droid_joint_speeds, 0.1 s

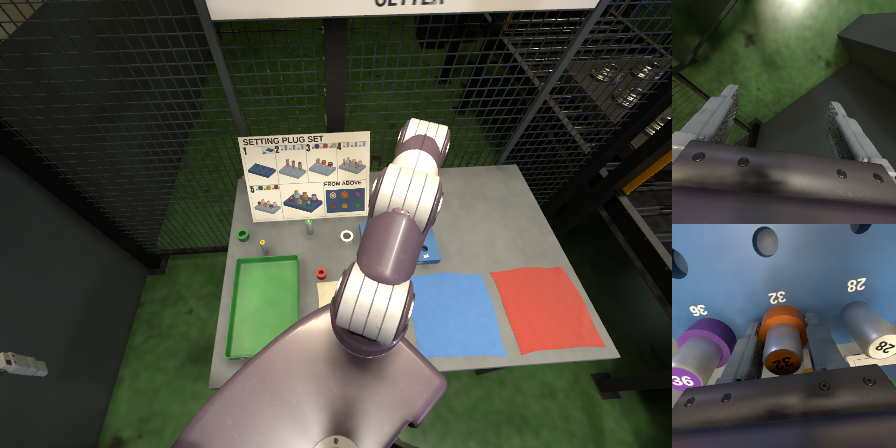R joints 64 60 29 72 0 19 -24, 247 -566 47, 0 -1 -100, 63 77 0, 47. L joints 26 38 8 96 0 38 -26, 446 377 263, 0 0 -100, 0 100 0, 94. Torso joints 894. Base. Head -43 57. Camera -7 -49 906, 39 -37 -84, -68 -73 0

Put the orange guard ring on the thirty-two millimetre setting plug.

[0.00, 0.00, 0.00, 0.00, 0.00, 0.00, 0.00, 0.34, 0.00, 0.00, 0.00, 0.00, 0.00, 0.00, 0.00, 0.00, 0.000, 0.000, 0.000, 0.00, 0.00, 0.00]
